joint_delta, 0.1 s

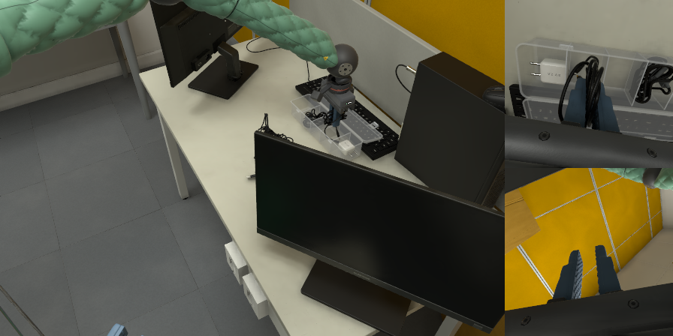R joints 84 53 -96 134 -122 -8 -152, 559 47 545, 9 100 3, -99 9 11, 17. L joints 81 74 -123 56 -66 55 18, 615 963 93, -1 0 -100, -67 74 1, 9. Torso joints 823. Camera 742 -66 951, -25 65 -72, 95 31 -5

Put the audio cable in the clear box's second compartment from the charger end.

L500500500500500500501499
